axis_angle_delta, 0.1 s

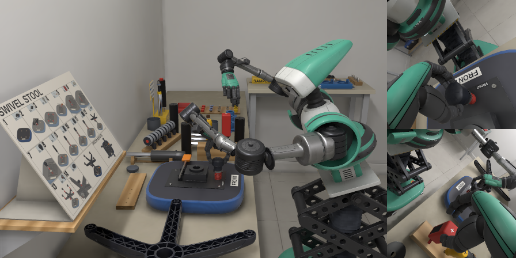R 441 -306 278, -1 -2 -100, -26 97 -2, 41, tips 15 19 125, 24 74 125, 6 75 126, -10 40 66, -22 39 60. L 498 72 144, 1 -6 -100, 99 15 0, 39, tips 17 -21 124, 23 -76 125, 5 -73 125, -10 -42 56, -22 -41 51. Base. Camera 430 1556 777, 10 -94 -32, -99 -10 -2

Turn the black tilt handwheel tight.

right position: 0.0 0.1 0.0; gripper: 4.0; thumb: 0.0 0.0 0.0; index: 0.0 0.0 0.0; ring: 0.0 0.1 0.0; little: 0.0 0.0 0.0
left position: 0.0 0.1 0.0; gripper: 2.4; thumb: 0.2 -2.8 -0.8; index: -0.1 1.3 -0.2; middle: 0.1 1.3 -0.5; ring: 0.0 0.0 0.0; little: 0.1 0.0 0.1
base: 0.0 0.0 0.0
